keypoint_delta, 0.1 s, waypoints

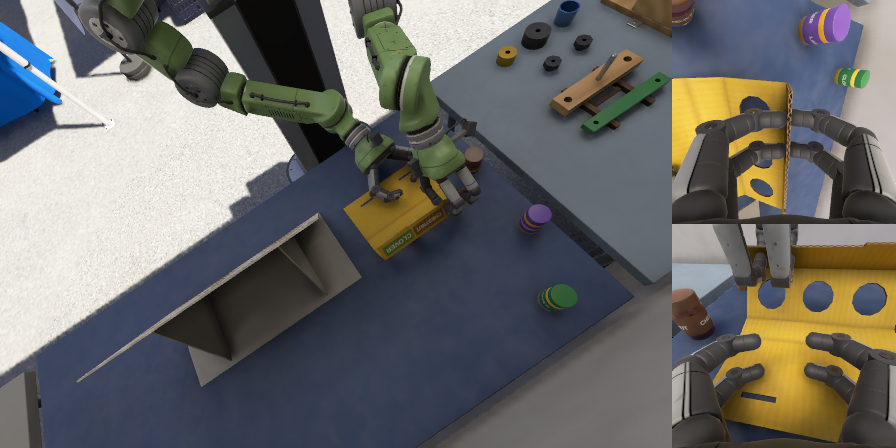R 19 631 329, 63 37 -69, -74 0 -68, 42, tips 18 -29 131, 18 29 131, -18 29 131, -18 -29 132. L 100 576 251, 32 81 -50, 43 -59 -68, 0, tips 19 10 129, 18 -5 126, -18 -5 126, -18 10 128. Base. Camera 655, -22 90 37, 97 23 0

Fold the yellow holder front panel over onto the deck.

R499513500501502502494502497t500500500i500500500m500499501r500490503 L495519512504492492505494492t500487492i500512491m500513491r500483488 B500500500
